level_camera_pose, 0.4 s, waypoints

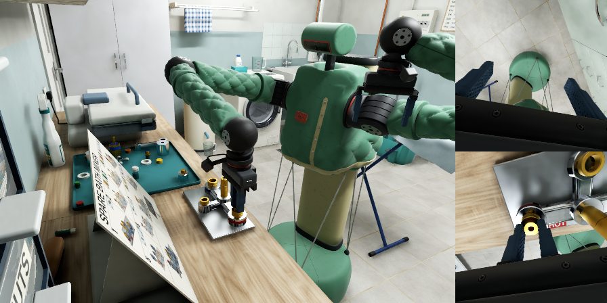R 37 458 663, 0 100 0, -44 0 90, 21. L 416 227 743, 0 100 1, -96 0 29, 110. Base. Camera 1384, 1 41 91, 100 -2 0
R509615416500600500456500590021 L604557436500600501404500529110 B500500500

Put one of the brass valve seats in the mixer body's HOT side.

R509615416499600500456500590031 L604557436500600500404500529110
